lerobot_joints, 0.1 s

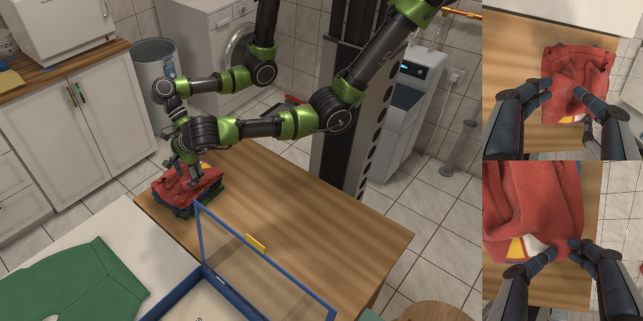R joints 22 3 97 48 -111 78, 470 -272 87, 8 13 -99, 4 -99 -12, 15, tips 0 -16 146, 12 15 146, -12 15 147. L joints -32 26 73 38 -69 119, 568 -165 136, 9 -13 -99, 4 -99 13, 31, tips 0 25 146, 12 -23 146, -12 -23 147. Torso joints 709. Base. Camera 955 486 909, -49 -52 -70, -68 73 -5
{"right_j1.pos": 21.7, "right_j2.pos": 3.0, "right_j3.pos": 96.8, "right_j4.pos": 47.9, "right_j5.pos": -110.6, "right_j6.pos": 77.7, "right_grip.pos": 12, "right_thumb_x.pos": 0.0, "right_thumb_y.pos": -16.3, "right_thumb_z.pos": 145.9, "right_index_x.pos": 11.5, "right_index_y.pos": 15.4, "right_index_z.pos": 146.5, "right_middle_x.pos": -11.5, "right_middle_y.pos": 15.5, "right_middle_z.pos": 146.6, "left_j1.pos": -31.8, "left_j2.pos": 26.3, "left_j3.pos": 72.7, "left_j4.pos": 37.9, "left_j5.pos": -69.1, "left_j6.pos": 118.7, "left_grip.pos": 25, "left_thumb_x.pos": 0.0, "left_thumb_y.pos": 24.9, "left_thumb_z.pos": 145.6, "left_index_x.pos": 11.5, "left_index_y.pos": -23.4, "left_index_z.pos": 146.4, "left_middle_x.pos": -11.5, "left_middle_y.pos": -23.4, "left_middle_z.pos": 146.7, "t1.pos": 709.4, "forward.pos": 0.0, "left.pos": 0.0, "turn_left.pos": 0.0}

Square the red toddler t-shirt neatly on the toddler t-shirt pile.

{"right_j1.pos": 21.7, "right_j2.pos": 3.0, "right_j3.pos": 96.8, "right_j4.pos": 47.9, "right_j5.pos": -110.6, "right_j6.pos": 77.7, "right_grip.pos": 11, "right_thumb_x.pos": 0.0, "right_thumb_y.pos": -15.8, "right_thumb_z.pos": 145.8, "right_index_x.pos": 11.5, "right_index_y.pos": 15.3, "right_index_z.pos": 146.4, "right_middle_x.pos": -11.5, "right_middle_y.pos": 16.1, "right_middle_z.pos": 146.9, "left_j1.pos": -31.1, "left_j2.pos": 29.2, "left_j3.pos": 68.7, "left_j4.pos": 40.0, "left_j5.pos": -70.2, "left_j6.pos": 116.9, "left_grip.pos": 25, "left_thumb_x.pos": 0.0, "left_thumb_y.pos": 24.6, "left_thumb_z.pos": 145.6, "left_index_x.pos": 11.5, "left_index_y.pos": -23.2, "left_index_z.pos": 146.4, "left_middle_x.pos": -11.5, "left_middle_y.pos": -23.1, "left_middle_z.pos": 146.7, "t1.pos": 709.3, "forward.pos": 0.0, "left.pos": 0.0, "turn_left.pos": 0.0}
